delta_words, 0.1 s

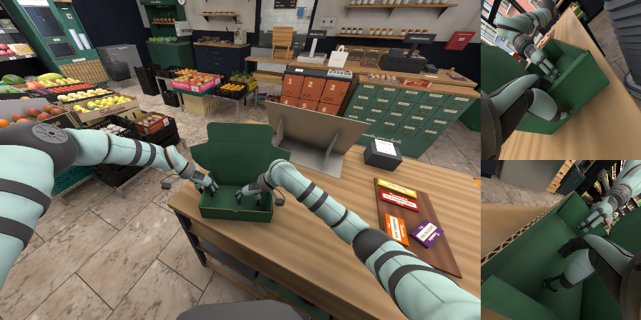R 35 543 350, -1 100 1, -99 -1 15, 57, tips 13 4 105, 18 73 105, 3 74 105. L -124 523 377, 9 100 -1, -99 9 8, 15, tips 13 -27 103, 18 -54 105, 3 -55 104. Base. Camera 1418, 0 67 74, 100 0 0

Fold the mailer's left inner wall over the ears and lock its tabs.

R right 2 down 9 tipright 1 close 15t499503500m500493501 L left 1 up 3 away 1 tipaway 0 close 15t504473487i499522491m501512496 B500500500
